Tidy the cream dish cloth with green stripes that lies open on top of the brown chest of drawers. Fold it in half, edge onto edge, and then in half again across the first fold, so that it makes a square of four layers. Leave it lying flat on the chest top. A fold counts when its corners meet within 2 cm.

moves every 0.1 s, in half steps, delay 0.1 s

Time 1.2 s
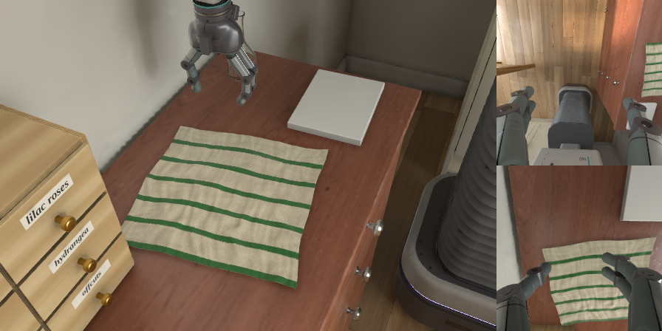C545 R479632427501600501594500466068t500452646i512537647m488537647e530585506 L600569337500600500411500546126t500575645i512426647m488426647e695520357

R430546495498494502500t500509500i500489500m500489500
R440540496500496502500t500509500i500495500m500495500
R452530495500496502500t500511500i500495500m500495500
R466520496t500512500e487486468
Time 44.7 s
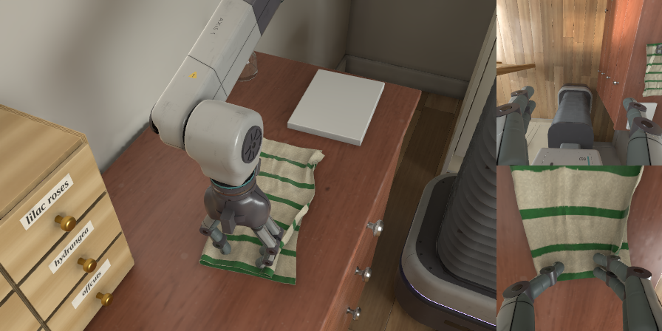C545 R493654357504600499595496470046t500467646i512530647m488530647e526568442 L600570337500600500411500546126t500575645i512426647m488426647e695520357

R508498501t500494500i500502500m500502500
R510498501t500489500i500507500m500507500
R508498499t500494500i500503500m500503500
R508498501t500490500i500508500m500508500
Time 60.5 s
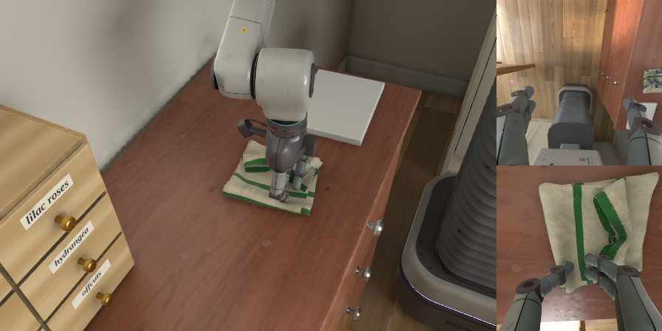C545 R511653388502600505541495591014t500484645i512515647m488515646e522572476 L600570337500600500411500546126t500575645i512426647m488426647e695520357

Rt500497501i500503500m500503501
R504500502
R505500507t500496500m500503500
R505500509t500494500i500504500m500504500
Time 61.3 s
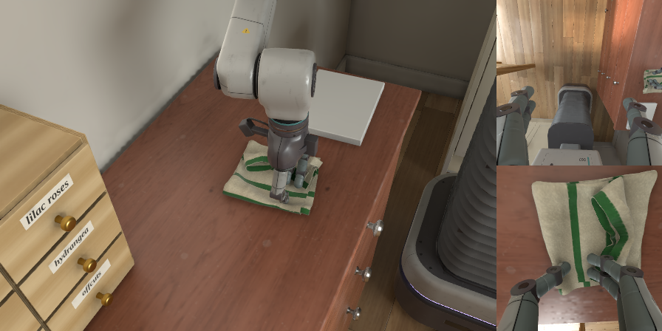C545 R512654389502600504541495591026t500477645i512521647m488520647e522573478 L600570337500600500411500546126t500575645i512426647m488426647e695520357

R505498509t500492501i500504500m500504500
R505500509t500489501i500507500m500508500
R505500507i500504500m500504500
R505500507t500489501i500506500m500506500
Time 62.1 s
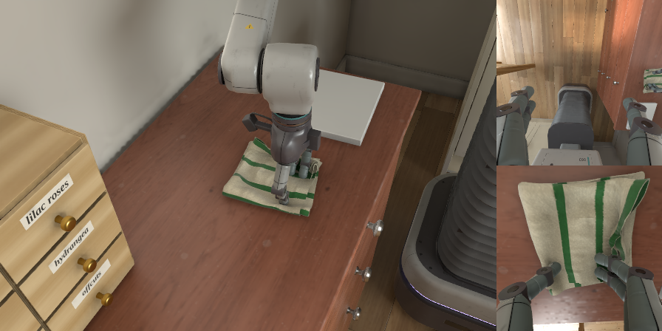C545 R513654392502600504541496591053t500462645i512532647m488532647e522574481 L600570337500600500411500546126t500575645i512426647m488426647e695520357

R505500509t500492500i500505500m500505500
R505498507t500491500i500506500m500506500
R505500509i500505500m500505500
R505500509t500493500i500506500m500506500
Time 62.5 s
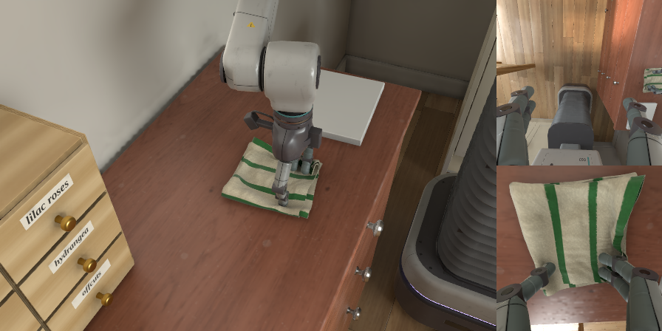C545 R514654393502600504541496591067t500453645i512538647m488538646e522574483 L600570337500600500411500546126t500575645i512426647m488426647e695520357

R505498509t500494500i500505500m500506500
R505500509t500494500i500505500m500506500
R505500509i500505500m500505500
R505498509t500495501i500505500m500505500
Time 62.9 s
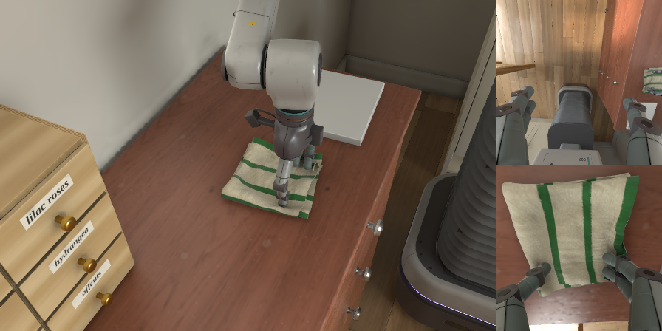C545 R514654395502600504541496591080t500447645i512544647m488545647e523575484 L600569337500600500411500546126t500575645i512426647m488426647e695520357

R505500509t500497501i500504500m500504500
R505500509t500496501i500505500m500505500
R505500509t500498500
R505500509t500496500i500506500m500506500
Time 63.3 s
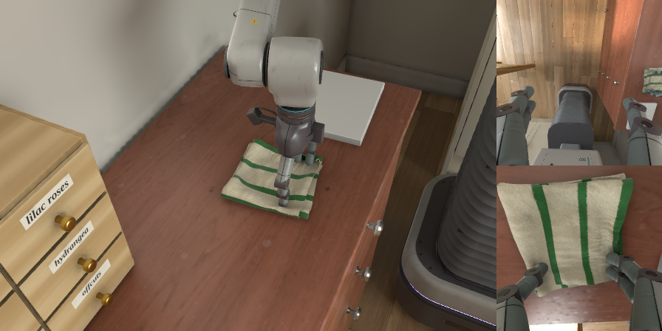C545 R515654396502600504541496591088t500443646i512549647m488549647e523575486 L600569337500600500411500546126t500575645i512426647m488426647e695520357

R505500509t500499500i500503500m500504500
R505500509t500497500i500506500m500508500
R505500509t500501500i500503500m500503500
R505500509t500497500i500507500m500506500
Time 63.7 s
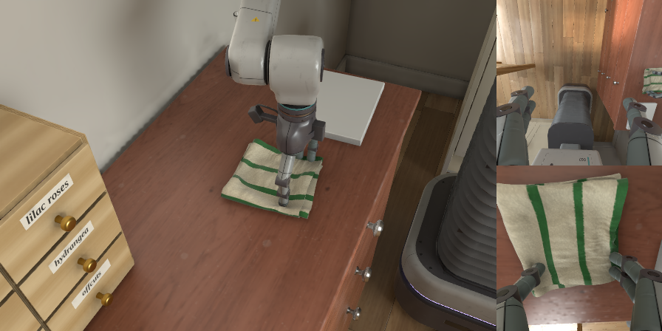C545 R515654397502600504541496591098t500439645i512554647m488555647e523576487 L600570337500600500411500546126t500575645i512426647m488426647e695520357

R505500511t500501500i500503500m500502500
R507500511t500496500i500506500m500506500
R505500509502500498500
hold
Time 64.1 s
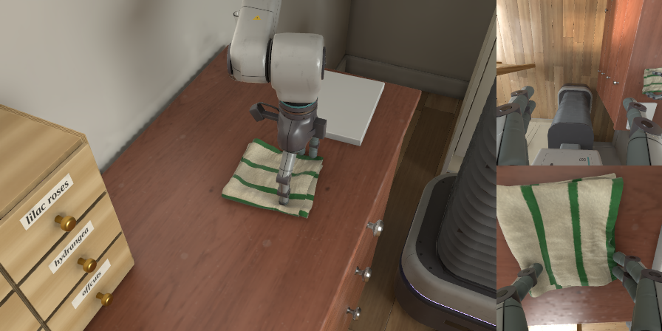C545 R516654399502600504541496591107t500435645i512559647m488560647e523577489 L600570337500600500411500546126t500575645i512426647m488426647e695520357

hold
R504500502
Rt500501501
R504496502t500502501
R504478502
R506458501t500499501i500504500m500503500
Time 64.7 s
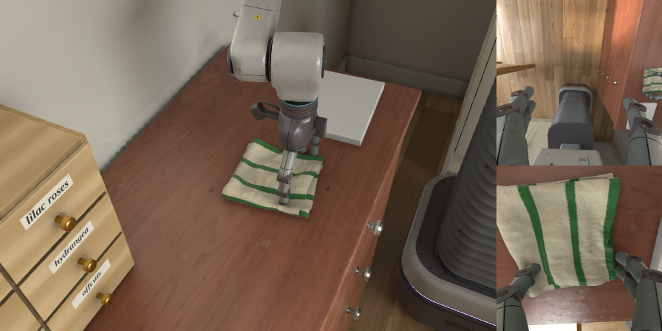C545 R516653399502600504541495591110t500435645i512561647m488562647e524577489 L600570337500600500411500546126t500575645i512426647m488426647e695520357

R521438496500500500500t500493500i500510499m500509499
R539426490498500502500t500491500i500512499m500510500
R552424487496500504500t500493500m500509500
R554434488
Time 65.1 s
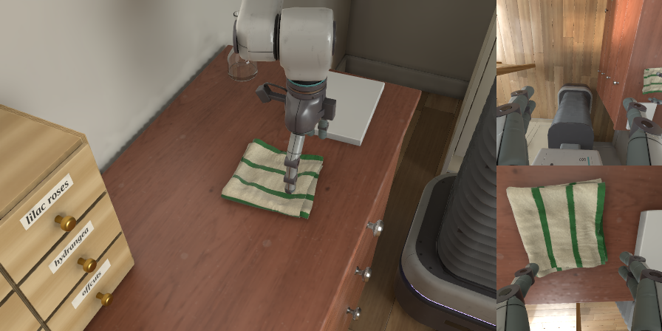C545 R522640398501600503541497591126t500427645i512572646m488571646e524575490 L600569337500600500411500546126t500575645i512426647m488426647e695520357

R545446489498500502500
R533464491
R519480496
hold
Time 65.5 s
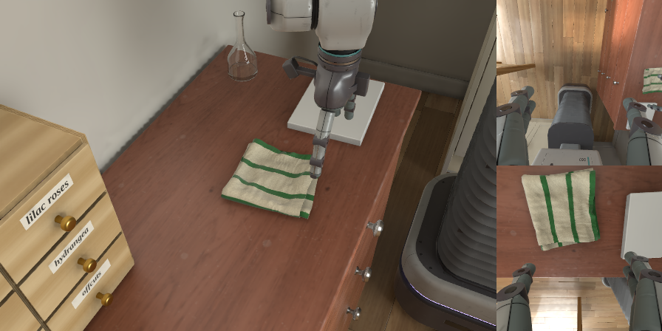C545 R530631395500600501542499591126t500425646i512574646m488574647e524572488 L600570337500600500411500546126t500575645i512426647m488426647e695520357

hold
hold
hold
R498502498t500503500i500496501m500497500
R492508495t500508500i500490501m500491500
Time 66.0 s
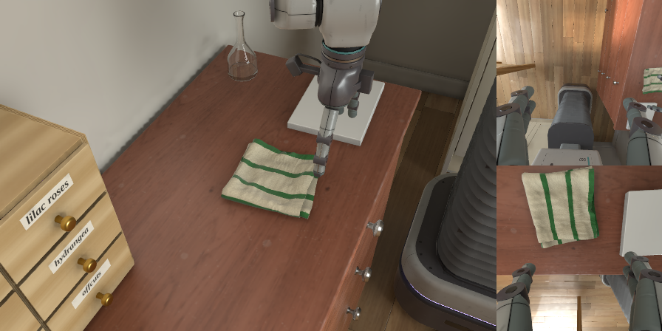C545 R530631395500600501542499591126t500425646i512574646m488574647e524572488 L600569337500600500411500546126t500575645i512426647m488426647e695520357

R490510495t500512500i500487501m500489500
R490510495t500511500i500489500m500489500
R490510495t500508499i500490499m500489499
R492510495500498500500t500506499i500490499m500489499
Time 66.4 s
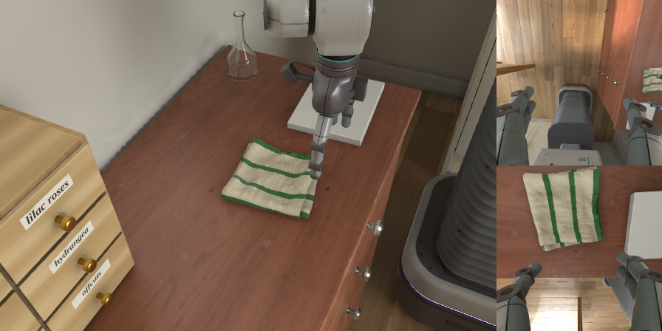C545 R527634394500600501542499591106t500438646i512560647m488561647e524571487 L600570337500600500411500546126t500575645i512426647m488426647e695520357

R492510495t500505500i500489500m500489500
R490510495t500506500i500488500m500488500
R490510495t500507500i500488500m500487500
R492510495t500508500i500488500m500488500e495506487
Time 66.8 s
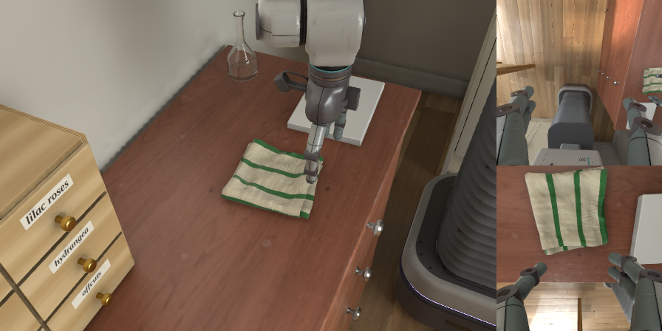C545 R525637392501600502541498591085t500445646i512547647m488547647e523571485 L600570337500600500411500546126t500575645i512426647m488426647e695520357

R492508495500498500500t500509500i500490500m500490500e497504488
R490510495t500509500i500495500m500495500
R490508495t500509500i500496500m500496500
R492510495t500509500
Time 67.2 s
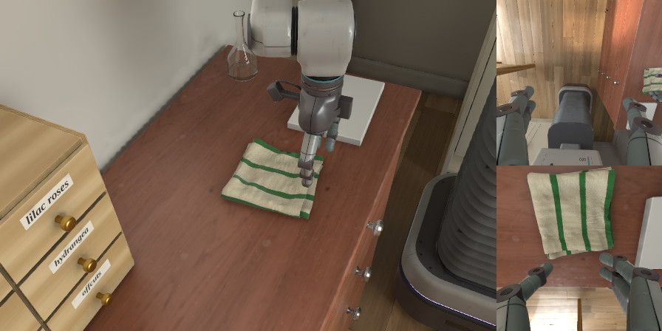C545 R522640391501600502540498592065t500455645i512537647m488537647e523572484 L600570337500600500411500546126t500575645i512426647m488426647e695520357

R492510495t500499500i500497500m500497500
R490510495t500503500i500495500m500495500
R490510495500498500500t500504500i500499500m500499500
R490510495t500504500i500499500m500499500
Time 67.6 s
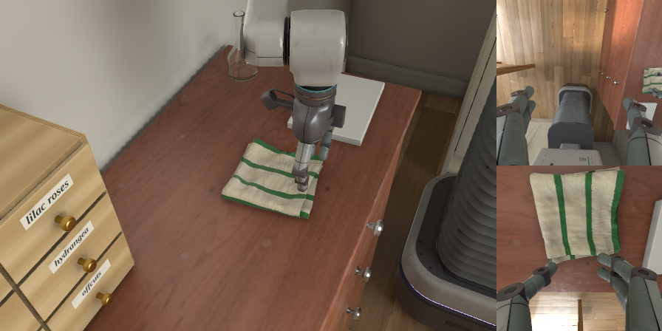C545 R520642390501600502540498592057t500459646i512533647m488533647e523571482 L600569337500600500411500546126t500575645i512426647m488426647e695520357

R492510495t500503500i500502500m500502500
R492510495t500502500
R494510497500500500500
R496510500
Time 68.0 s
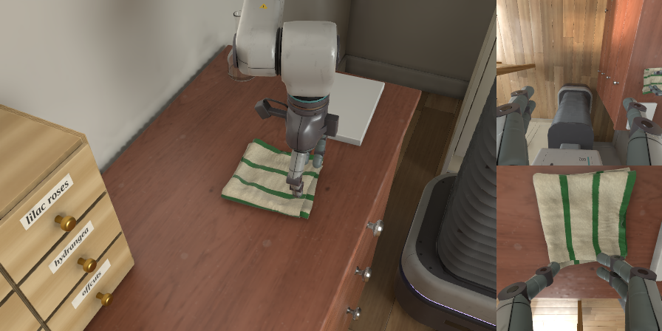C545 R518645388501600502539498592054t500463646i512534647m488534647e522571480 L600570337500600500411500546126t500575645i512426647m488426647e695520357

R500510500
R502510498
R502510500
R502508500
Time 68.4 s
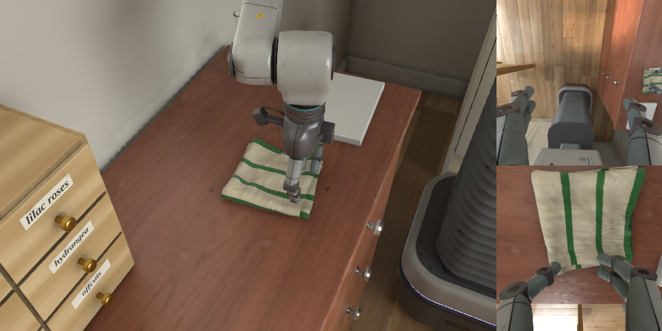C545 R517649388501600502539498592053t500464646i512534647m488534647e522571479 L600570337500600500411500546126t500575645i512426647m488426647e695520357

R502510502
R502508502
R502504502
hold
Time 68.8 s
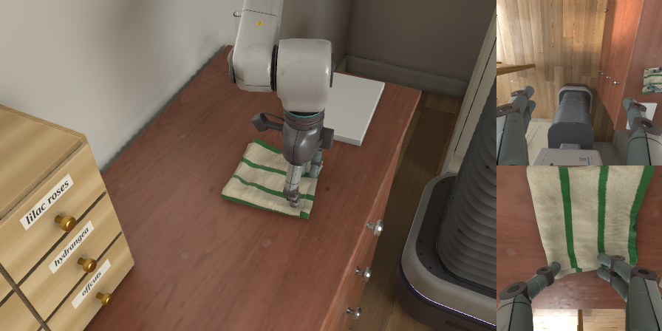C545 R517651388501600502539498592053t500464646i512534647m488534647e522571479 L600570337500600500411500546126t500575645i512426647m488426647e695520357

hold
hold
R502500500
R502506500
R504510502
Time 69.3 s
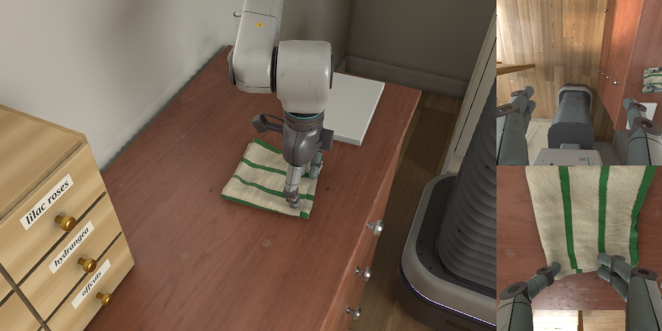C545 R517652388501600502539498592053t500464646i512534647m488534647e522572478 L600569337500600500411500546126t500575645i512426647m488426647e695520357

R504510502
R502508500
R502506500
R504504504t500496500i500504500m500504500
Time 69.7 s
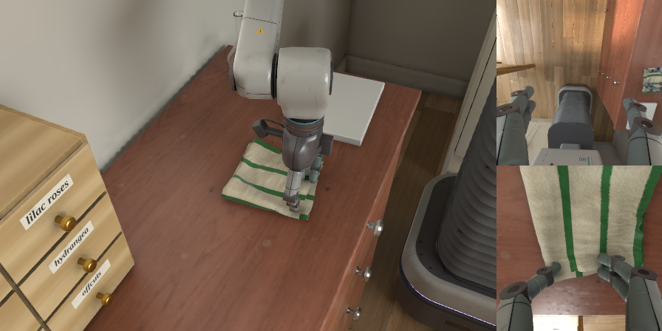C545 R517654388501600502539498592053t500465645i512535647m488535647e522572478 L600569337500600500411500546126t500575645i512426647m488426647e695520357

R503504506t500495500m500504500
R505504509t500493500i500507500m500507500
R505502511t500492500i500507500m500508500
R505502511t500492501i500508500m500509500
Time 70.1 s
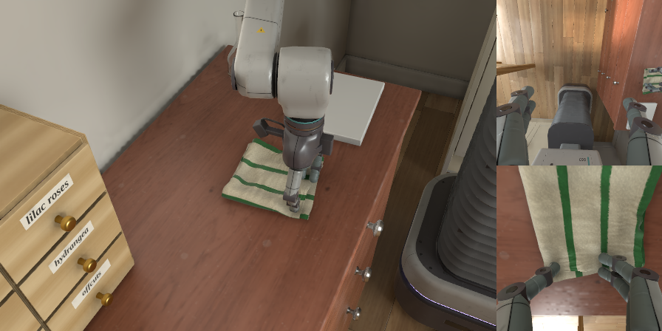C545 R517654389501600501539498592060t500460645i512538646m488538646e522572479 L600570337500600500411500546126t500575645i512426647m488426647e695520357

R507502511t500490501i500509500m500511500
R507502509t500491501i500509500m500509500
R505504509t500489500i500509500m500510500
R505504509t500489499i500509499m500509499
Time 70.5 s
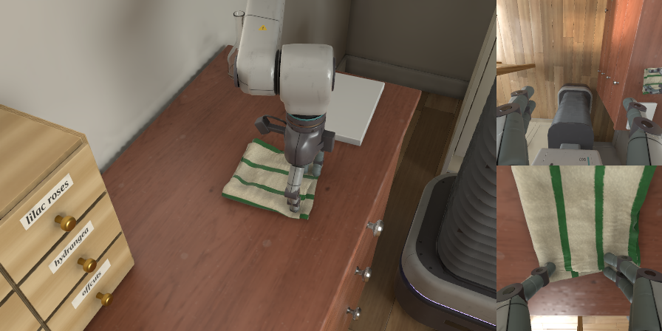C545 R518654390501600501539499592074t500455646i512546647m488546646e522573481 L600569337500600500411500546126t500575645i512426647m488426647e695520357

R505502509t500488499i500508499m500509499
R505502509t500487499i500509499m500510499
R505502509t500489499i500507500m500508500
R505502509t500489499i500508500m500508500
